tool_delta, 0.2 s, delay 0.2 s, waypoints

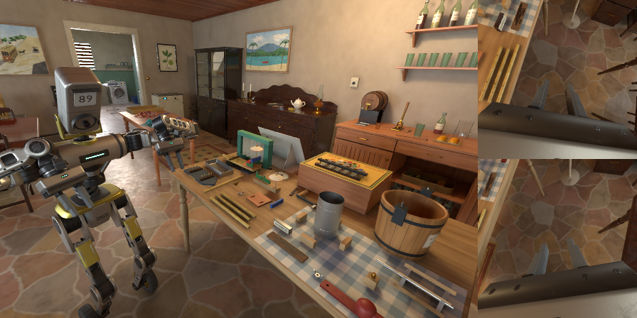R -468 409 559, 50 84 -21, -39 0 -92, 37. L -256 408 858, 37 84 -40, -74 0 -68, 33. Base. Camera 729, 1 39 92, 100 -2 0

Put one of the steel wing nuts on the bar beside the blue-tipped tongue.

R500500500499500501500 L499500500500500500501 B586510635
